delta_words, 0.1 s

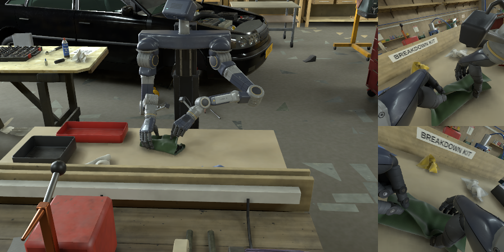R -186 902 1705, 25 95 -16, -40 -5 -92, 67, tips 12 1 124, 21 84 125, 4 84 125, -13 83 121, -28 85 110. L -92 860 1695, -44 89 -4, 47 27 84, 0, tips 14 -40 125, 17 -51 126, 6 -45 63, -10 -43 56, -22 -42 51. Base. Camera 1744, 0 43 90, 100 1 0

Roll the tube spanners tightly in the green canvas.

R right 6 near 3 tipnear 1 ccw 2 close 1t500501500i500501500m500500500r500500500l500500500 L right 0t506463480i507535479m500500500r500500500l500501501
